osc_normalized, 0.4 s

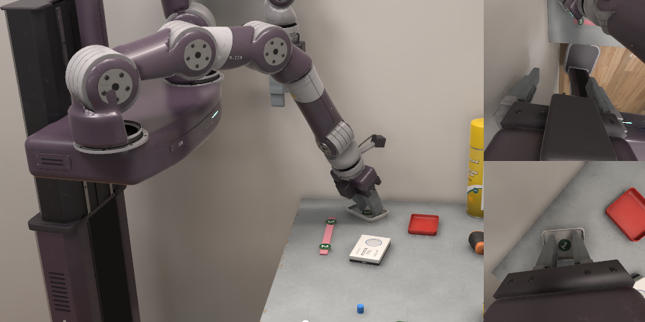R 427 272 821, 25 42 -87, 86 -51 0, 30. L 246 251 1084, 0 0 -100, 0 -100 0, 94. Camera 718 -1291 1578, -33 87 -37, 94 33 -6

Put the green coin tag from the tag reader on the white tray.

[-0.007, -0.013, 0.107, 0.000, 0.000, 0.000, 0.36, 0.000, 0.000, 0.000, 0.000, 0.000, 0.000, -1.00]
